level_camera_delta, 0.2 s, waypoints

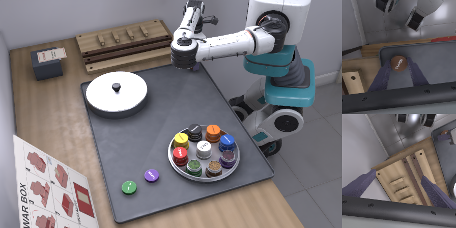R -31 730 1541, 0 100 0, -25 0 -97, 128. L 83 952 1295, 0 100 0, 38 0 -92, 46. Base. Camera 983, -1 69 72, 100 1 0

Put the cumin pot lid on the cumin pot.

R500500500 L500470487500500500490 B500500500
